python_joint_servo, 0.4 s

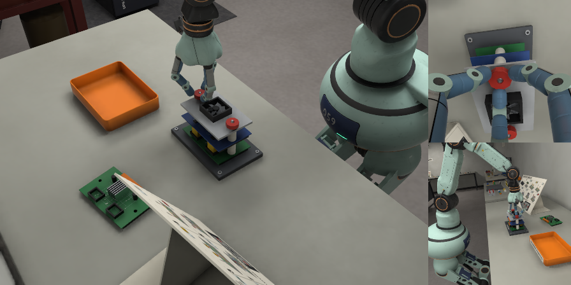R joints 10 10 112 2 48 -162, 406 -72 121, 1 0 -100, -87 50 -1, 23, tips 0 -19 146, 18 10 147, -17 10 147. Torso joints 212. Base. Camera 751 629 732, -34 -63 -70, -88 48 0
arm.servo_j([0.173, 0.175, 1.951, 0.040, 0.833, -2.820])
arm.gripper.move(0.023)
arm.move_thumb(0.000, -0.019, 0.146)
arm.move_index(0.018, 0.010, 0.147)
arm.move_middle(-0.017, 0.010, 0.147)
torso.move(0.212)
base.move(0.000, 0.000, 0.000)

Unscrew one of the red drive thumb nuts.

arm.servo_j([0.174, 0.168, 1.945, 0.039, 0.847, -2.199])
arm.gripper.move(0.030)
arm.move_thumb(0.000, -0.023, 0.146)
arm.move_index(0.020, 0.012, 0.146)
arm.move_middle(-0.021, 0.012, 0.147)
